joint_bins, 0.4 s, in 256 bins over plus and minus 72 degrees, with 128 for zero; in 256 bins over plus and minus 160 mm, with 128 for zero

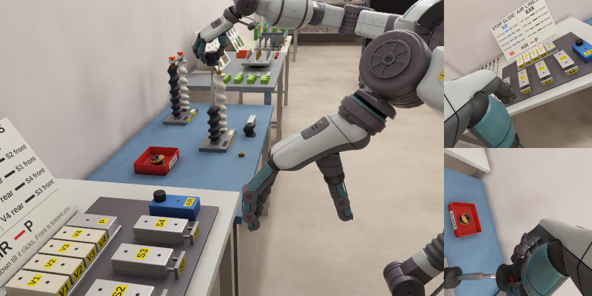R joints 111 86 -70 100 68 -62 -11, 711 -670 393, 15 -48 -87, 95 31 -1, 37, tips 21 28 153, 34 82 154, 8 88 155. L joints 77 87 -40 140 66 -75 54, 543 346 329, 0 0 -100, -100 0 0, 119, tips 22 14 152, 30 -130 154, 6 -130 154. Torso joints 422. Base. Camera 650 850 664, 2 -92 -40, -100 0 -4

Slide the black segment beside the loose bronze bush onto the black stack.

125 130 127 130 127 135 124 47 128 128 128 128 128 128 128 128 128 128 128 128 128 128 128 128 255 128 128 128 128 128 128 128 128 128 128 128 128 128
